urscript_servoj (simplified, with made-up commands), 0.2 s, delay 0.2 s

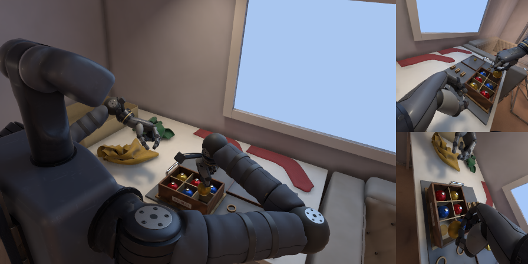R joints 77 41 -77 118 65 -73 25, 482 -75 905, 3 -16 -99, 64 76 -10, 1, tips 18 35 107, 19 57 108, 6 44 68, -10 42 60, -21 40 55. L joints 31 43 -13 97 96 -80 12, 506 200 929, -36 -65 -67, -88 48 1, 13, tips 15 -33 124, 24 -61 125, 7 -61 125, -10 -40 66, -21 -39 60. Torso joints 622. Base. Camera -157 -460 1522, 73 49 -49, 58 -81 6
right: servoj([1.3501, 0.7137, -1.3525, 2.0606, 1.1262, -1.2674, 0.4278])
right: rq_move(252)
right: set_thumb([0.018, 0.035, 0.107])
right: set_index([0.019, 0.057, 0.108])
right: set_middle([0.006, 0.044, 0.068])
right: set_ring([-0.010, 0.042, 0.060])
right: set_little([-0.021, 0.040, 0.055])
left: servoj([0.5356, 0.7546, -0.2193, 1.6943, 1.6792, -1.4031, 0.2074])
left: rq_move(221)
left: set_thumb([0.015, -0.033, 0.124])
left: set_index([0.024, -0.061, 0.125])
left: set_middle([0.007, -0.061, 0.125])
left: set_ring([-0.010, -0.040, 0.066])
left: set_little([-0.021, -0.039, 0.060])
set_torso([0.622])
set_base([0.000, 0.000, 0.0000])

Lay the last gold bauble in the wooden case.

right: servoj([1.2715, 0.7220, -1.3867, 2.0530, 1.0302, -1.2050, 0.4384])
right: rq_move(255)
right: set_thumb([0.018, 0.037, 0.106])
right: set_index([0.020, 0.054, 0.106])
right: set_ring([-0.010, 0.041, 0.060])
left: rq_move(220)
left: set_little([-0.022, -0.039, 0.059])
set_base([0.000, 0.000, 0.0001])
